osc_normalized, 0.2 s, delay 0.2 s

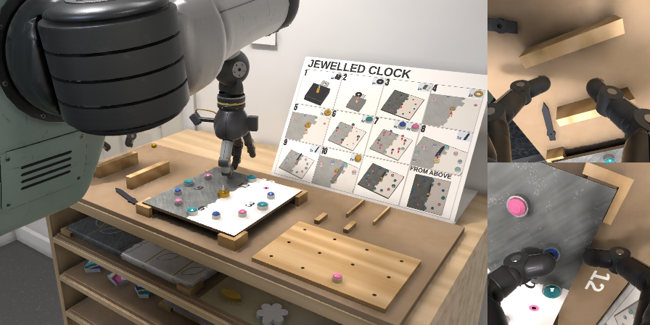R 593 54 43, -1 0 -100, 93 38 -1, 22, tips 0 -20 125, 23 100 131, 0 19 131, -23 101 131. L 493 313 92, 0 0 -100, 91 -42 0, 33, tips 0 26 145, 23 -101 131, 0 -25 147, -23 -102 129. Base. Camera -210 -577 465, 75 56 -36, 59 -80 -1

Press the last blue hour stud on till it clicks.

[0.006, 0.001, 0.070, 0.000, 0.000, 0.000, 0.61, 0.000, -0.004, 0.008, 0.000, 0.000, 0.000, 0.000, 0.000, 0.000, 0.000, 0.000, 0.000, 0.004, 0.000, -0.003, 0.000, 0.000, 0.000, 0.48, 0.000, 0.000, 0.000, 0.000, 0.000, 0.000, 0.000, 0.000, 0.000, 0.000, 0.000, 0.000, 0.000, 0.000, 0.000]
